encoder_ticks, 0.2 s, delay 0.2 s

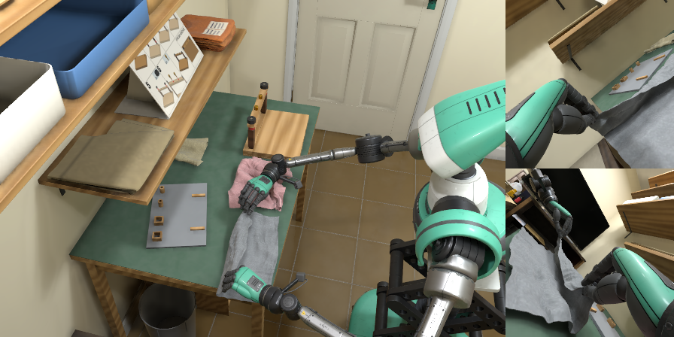R joints 62 24 -56 49 -31 56 64, 654 -31 66, 36 71 -61, -1 66 75, 0, tips 13 39 125, 20 50 126, 4 49 125, -13 47 122, -28 49 110. L joints 31 66 -38 102 -8 -7 72, 623 273 93, 63 -22 -74, -69 26 -67, 0, tips 12 -46 123, 21 -49 125, 4 -50 127, -13 -47 122, -28 -49 110. Torso joints 198. Base. Camera 360 1049 1286, 19 -71 -67, -97 -26 0
2754,2321,1411,2607,1699,2681,2772,0,13,39,125,20,50,126,4,49,125,-13,47,122,-28,49,110,2403,2794,1618,3214,1960,1970,2871,0,12,-46,123,21,-49,125,4,-50,127,-13,-47,122,-28,-49,110,198,0,0,2048

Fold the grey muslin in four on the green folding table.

2721,2358,1414,2680,1701,2654,2775,0,16,61,117,19,38,121,4,44,123,-13,47,122,-28,50,110,2292,2782,1708,3247,1920,1969,2875,0,17,-60,117,20,-39,121,5,-42,122,-13,-47,122,-28,-50,110,198,0,0,2048
